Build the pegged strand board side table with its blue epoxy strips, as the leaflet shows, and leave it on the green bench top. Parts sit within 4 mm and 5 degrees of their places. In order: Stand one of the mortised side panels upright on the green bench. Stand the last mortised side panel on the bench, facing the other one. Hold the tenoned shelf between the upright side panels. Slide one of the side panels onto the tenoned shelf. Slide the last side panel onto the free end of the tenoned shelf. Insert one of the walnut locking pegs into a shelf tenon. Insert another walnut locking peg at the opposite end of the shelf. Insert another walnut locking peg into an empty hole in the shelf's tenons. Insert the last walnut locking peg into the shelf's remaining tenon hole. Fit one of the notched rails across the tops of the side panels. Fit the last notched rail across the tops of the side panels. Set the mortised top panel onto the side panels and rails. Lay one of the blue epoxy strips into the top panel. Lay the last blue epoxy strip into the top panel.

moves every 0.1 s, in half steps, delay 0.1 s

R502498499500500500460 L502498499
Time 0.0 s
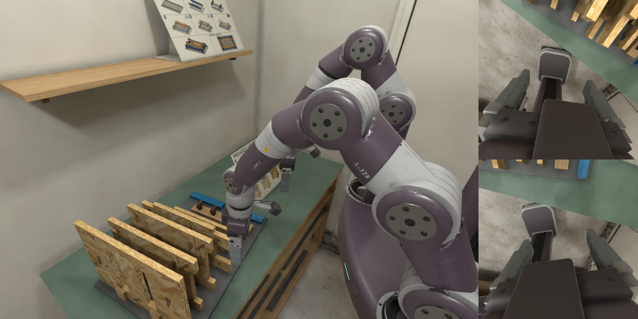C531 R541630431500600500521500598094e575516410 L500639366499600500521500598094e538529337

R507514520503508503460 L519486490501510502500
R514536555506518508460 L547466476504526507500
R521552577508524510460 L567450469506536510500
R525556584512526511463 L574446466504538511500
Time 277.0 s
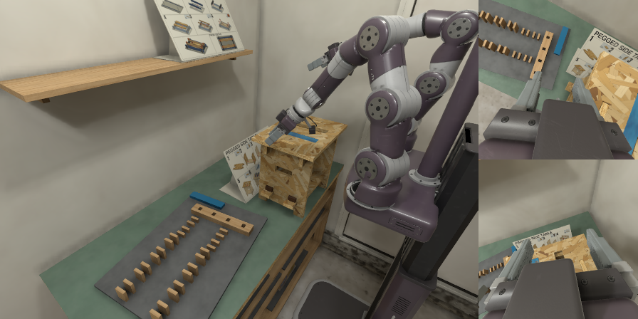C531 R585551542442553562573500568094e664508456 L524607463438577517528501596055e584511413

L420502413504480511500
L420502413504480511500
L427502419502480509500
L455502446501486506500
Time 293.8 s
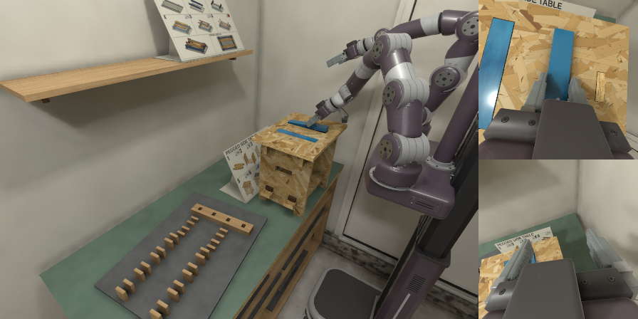C531 R613551564442553562573500568094e691508477 L584617532449577539561500579039e619524461

L500504498505500505500
L501506496505500505500
L501506496503500505500
L501506494503500505500
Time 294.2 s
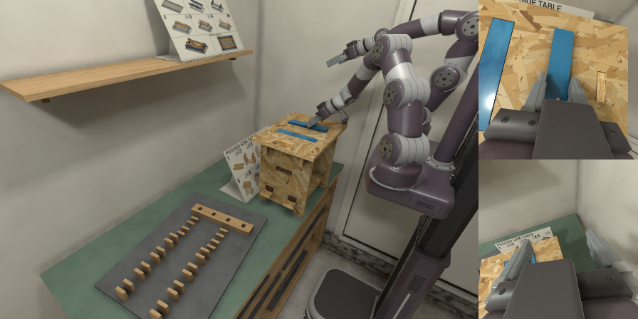C531 R613551564442553562573500568094e691508477 L584618532447574541561500579039e620525461

L501504494503500505500
L501500494503500503500
hold
hold
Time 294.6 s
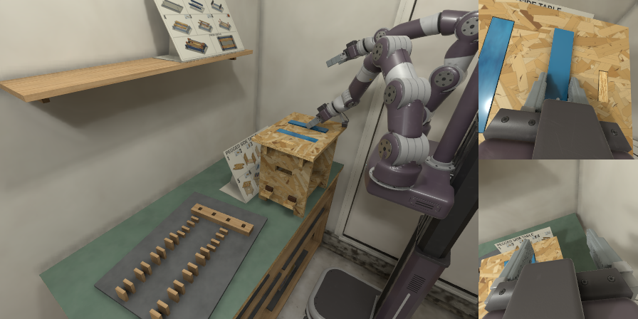C531 R613551564442553562573500568094e691508477 L584619532445571543561500579039e620525462

L501498496
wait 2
L499498494
L500498492
hold
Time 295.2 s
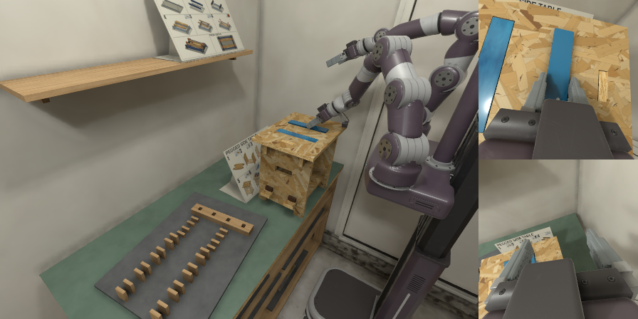C531 R612551564442553562573500568094e691508477 L584619532445571543561500579039e620525461

hold
hold
L501498494500500500516
hold
hold
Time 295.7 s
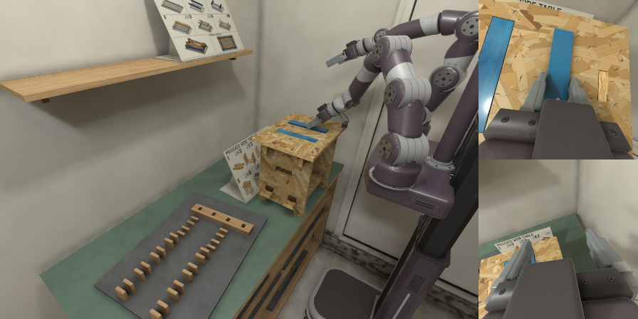C531 R612551564442553562573500568094e691508477 L584619532445571543561500579055e620525461

hold
hold
L500500498
hold
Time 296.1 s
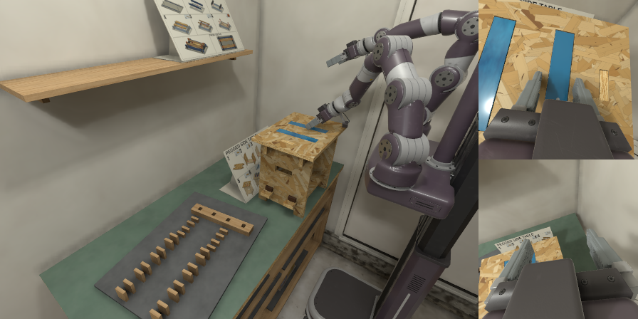C531 R612551564442553562573500568094e691508477 L585619531445571543561500579055e620525461

hold
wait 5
L508470494
L515442487
L517430481
